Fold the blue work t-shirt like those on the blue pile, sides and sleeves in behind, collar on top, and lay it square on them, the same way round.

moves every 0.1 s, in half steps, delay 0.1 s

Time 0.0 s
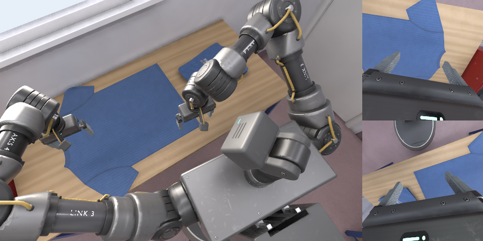C566 R508681328500600500409500458110e556600365 L399681310500600500410500457110e410595250

hold
R505500504
R512500512502500501500e515488501
R524500525505500503500e533476501
R535500537509500504500e548474506
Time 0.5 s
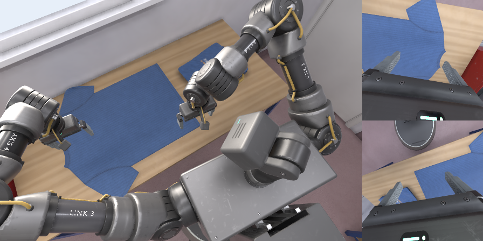C566 R510681330499600502410500457110e559597366 L398681310500600500410500457110e410595250

R551500551511500505500
R562498565513500506500
R566500574513500506500e583480520 L502498501
R571500579514500507500e592474511
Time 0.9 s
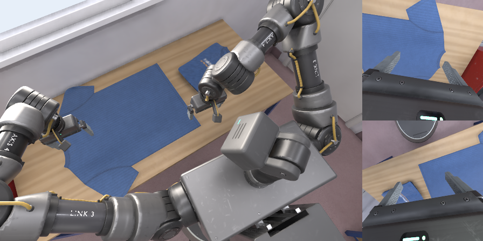C566 R520681342495599509410500457110e573595370 L398681310500600500410500457110e410595250

R570498576514500507500e591482513
R572498575516500508500e593496519
R572500575515500505500
R572500577515500505500e594498508
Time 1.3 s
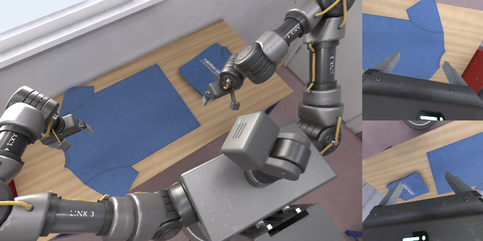C566 R534681356490598519410499457110e591593373 L399681310500600500410500457110e410595250

R571500579515500505500e598496501
R572498577516500508500e600504500
R571498574516500508500e599512502
R571498574516502508500e597500483
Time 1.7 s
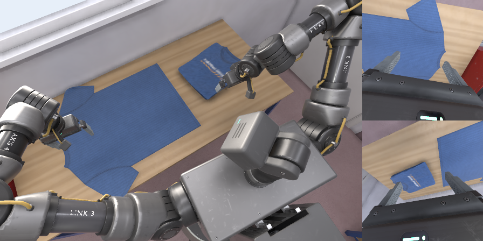C566 R548681371486595529410499457110e611594374 L399681310500600500410500457110e410595250

R564498569515502505500e585478457
R555498560512500503500e572474453
R542496542510500503500e553488468
R528498529507500503500e538502490
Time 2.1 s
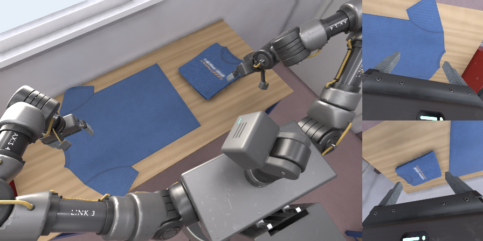C566 R559681383483591536410500457110e626591367 L399681310500600500410500457110e410595250

R517500519e522508500
Re509504500
hold
hold
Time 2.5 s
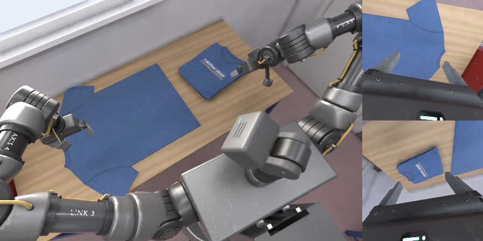C566 R561681386482591538410500457110e629592367 L399681310500600500410500457110e410595250

hold
hold
hold
R500496500 L502494501
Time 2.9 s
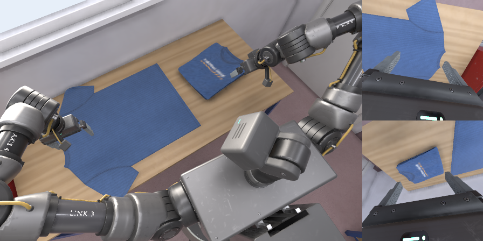C566 R561681386482591538410500457110e629592366 L399681310500600500410500457110e410595250

R500482500e499484502 L500482500e500484500
R501464498e499466502 L500466500e500466500
R501450498e500452500 L500450500e500450500
R501442498e503448495 L501442498e504446500
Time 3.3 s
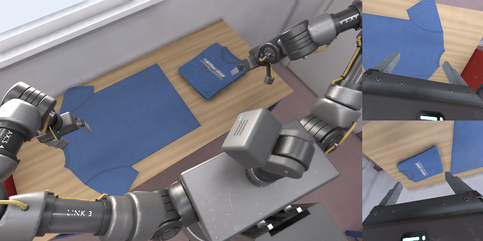C566 R561675385482591538410500457110e629586366 L399675310500600500410500457110e410590250

R500442500e503448495 L500442500e504448500
R500450500e501452498 L500450500e502452501
R500454500e499454502 L500454500e500454500
R499454502e499454502 L500454500e500454500
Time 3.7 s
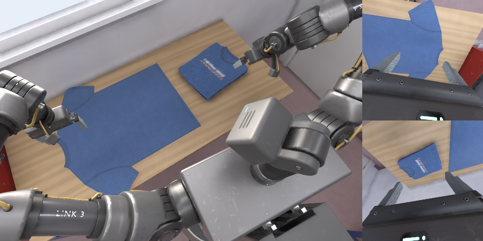C566 R561664385482591538410500457110e629577366 L399665310500600500410500457110e410580250

R500458500e496456503 L500460500e497456501
R500472500e492462507 L500472500e495464502
hold
R500498500 L500496500
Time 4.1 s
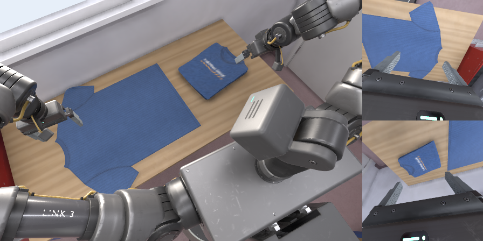C566 R561658385482591538410500457110e628569367 L399659310500600500410500457110e410573250

L500500500
hold
hold
R499504497500502500500e489490495
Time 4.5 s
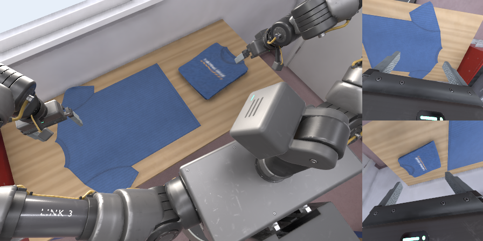C566 R561659385482591538410500457110e629569367 L399659310500600500410500457110e410573250

R493510497498506499496e476480490
R487520494497510501500e455468483
R482528491495514502492e440464482
R477540487495520502500e422470491
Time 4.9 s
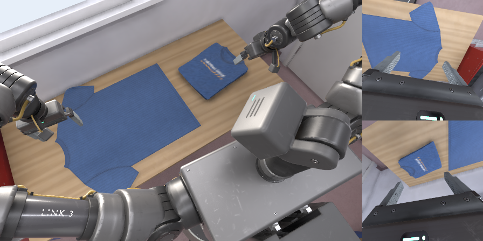C566 R560661385483591538408499462102e624566365 L399659310500600500410500457110e410573250

R473550482492524503495e416498517
R468562480490530502500e413530547
R461568479489534504495e407542555
R459574478489536504500e398542546
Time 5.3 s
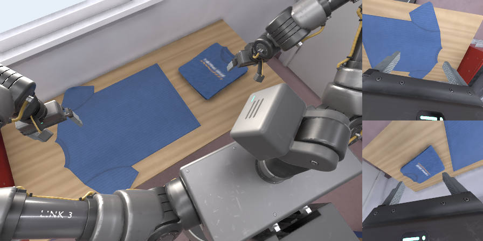C566 R553674381490593535402496482092e603567370 L399659310500600500410500457110e410573250

R458574477489536504494e395540533
R458576473489536504500e399548533
R458574473488536506494e415566539
R458574473488536506500e423572536
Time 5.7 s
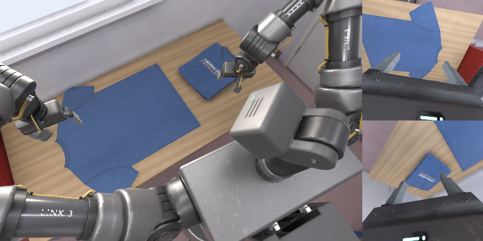C566 R546686377495595530400493504080e588574375 L398659310500600500410500457110e410573250

R459574475488536506495e425568526
R459574475489536504500
R457574475488536503494
R455574474488536503500
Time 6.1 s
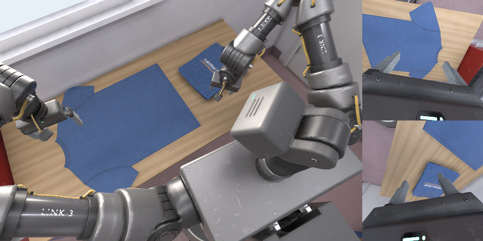C566 R536703371499597523406492532069e569590382 L399659310500600500410500457110e410573250

R457574475488536506494
R458576473488536506500
R459574475489536504495
R457576475489536504500e462588510
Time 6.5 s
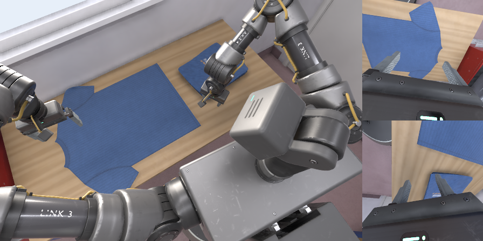C566 R528718366502599515416493555058e559605384 L399659310500600500410500457110e410573250

R457574475489536504495e475594515
R458572473488536506500e480590510
R457570475488534506495e477578502
R461566479491532505500
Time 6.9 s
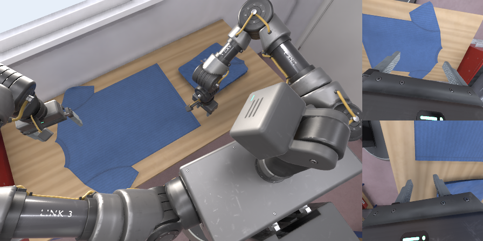C566 R519732361502600507432496574048e554622386 L398659310500600500410500457110e410573250

R465556481492528503500
R473546482494522504500
R477536487495518502497
R485526490496512503500
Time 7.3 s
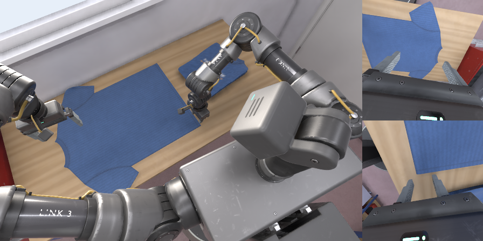C566 R513742358501600502445499584045e550632384 L398659310500600500410500457110e410573250

R490518493497508501500
R495508497499504502500
hold
hold
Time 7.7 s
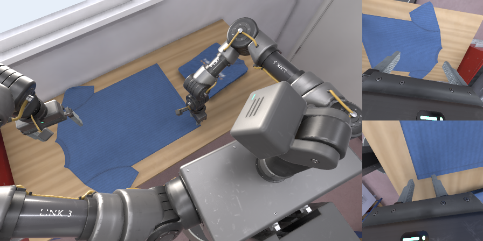C566 R512744357500600501449500586045e550635384 L399659310500600500410500457110e410573250

hold
L501500498
L495500493
L485504481501500503500
L472508466502502505500
L462514450502502505500e495512455
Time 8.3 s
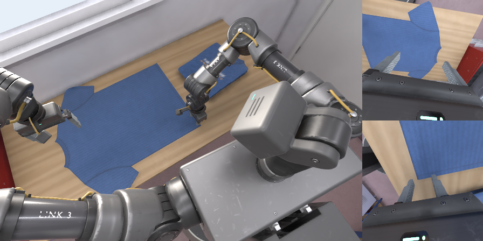C566 R512744357500600500449500586045e550635384 L396659307498600501409499458110e409574247

L455520436502504505500e494516444
L453528424501504507500e492522434
L453538413501506507500e489530426
L457550406499510506500e487538421
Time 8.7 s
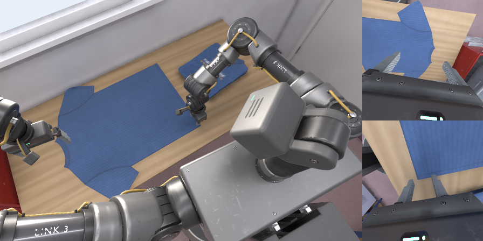C566 R512744357500600501448500586045e550635384 L387665293495600502408496460110e407578234

L462564399498514504500e487550418
L473578400497518501500e484562419
L486592404496522500500
L504602413496526498500
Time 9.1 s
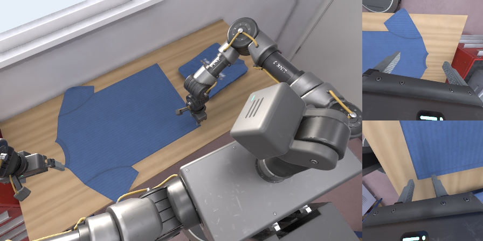C566 R512744357500600501449500586045e550635384 L381679274494600502404495471110e404589218

L521612426495532496500e481592438
L536616444496538494500e480600450
L548618461496544494500e479604465
L558616477496550494500e478604481
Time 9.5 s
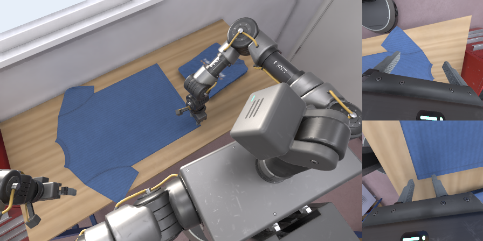C566 R512744357500600501449500586045e550635384 L387702262498600501400498496110e401608207

L566608492496556494500e478602491
L571598505498558495500e479598507
L572588517500560496500e479590521
L568574524500560496500e478580532
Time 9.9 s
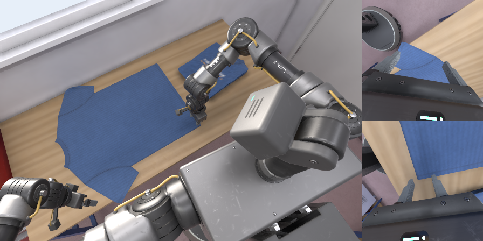C566 R512744357500600501449500586045e550635384 L398719262501600500404501529110e397623207

L565564527501560498500e481570540
L558552528500556500500e484562537
L551542527502554501500e485554540
L543530525502548501500e487540540
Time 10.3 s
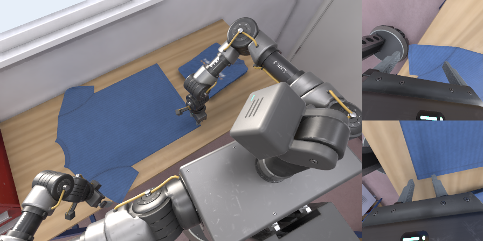C566 R512744357500600501449500586045e550635384 L411733268502600499426502567110e393639216

L535522524501542503500e487528540
L526516519501536503500e490518535
L520512514501526503500
L514508509501518503500
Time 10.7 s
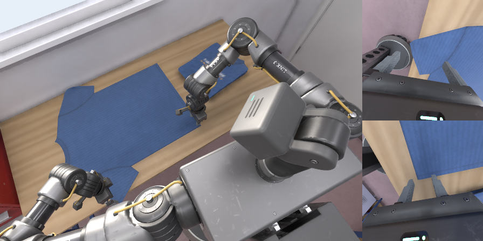C566 R512744357500600501448500586045e550635384 L417736272501600500445501584110e391644222

L507504503502510501500
L504500500500504500500
hold
hold
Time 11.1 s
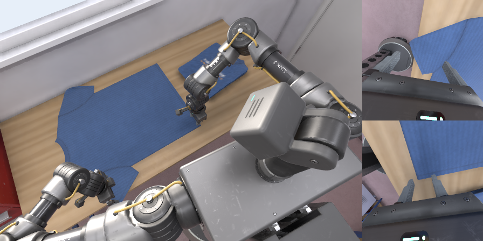C566 R512744357500600501449500586045e550635384 L418737272500600500449500586110e391645224

hold
R501504503 L499504502500500500495
R501506503 L499510506500500500480
R501512507 L497520510
R502518510 L498528513500500500483
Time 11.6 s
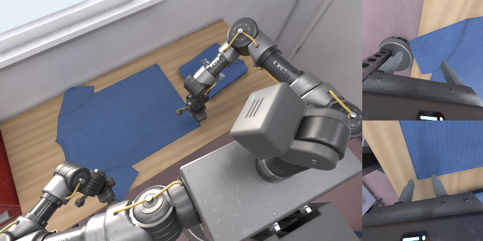C566 R512745358500600501448500586045e550636384 L418738273500600500449500586091e391645224

R501522512 L497534512
R501522512498502499500e511524505 L498536513500500500482
R500522509 L497536510
R500524504 L499538506500500500491
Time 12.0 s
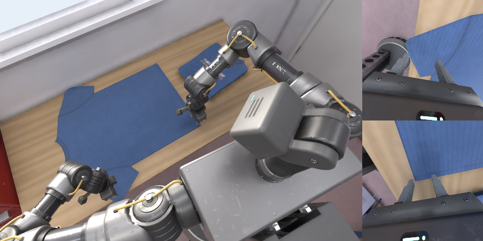C566 R512749360500600500449500586045e551640385 L417745275500600500449500586058e391650228

R499524502 L500538504
R500524500e508528502 L500538500502500501496
R500524500e509534500 L500536500
R500522500e506522501 L502532501
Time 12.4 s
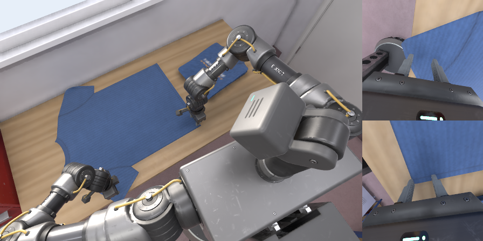C566 R512754360501600499449501586045e552646385 L417752276500600500449500586047e391653229

R502518501 L501526503
R503512499 L500518500
R500504500 L498508499
hold
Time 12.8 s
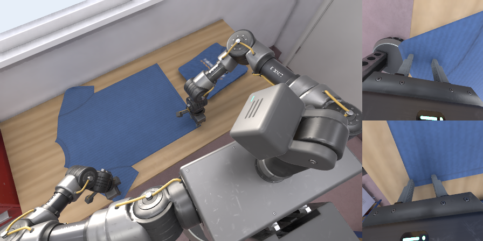C566 R512757360501600500449501586045e552648384 L417757276500600500449500586047e391656230

hold
L502498501
hold
L500500500
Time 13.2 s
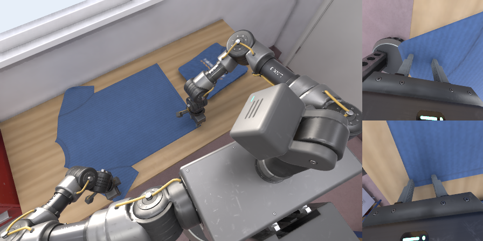C566 R512757360501600500449501586045e552648384 L417757276500600500449500586047e391656230

R500502500 L500502500
L500504500
L502506501
L500506500
R500502500 L500506500
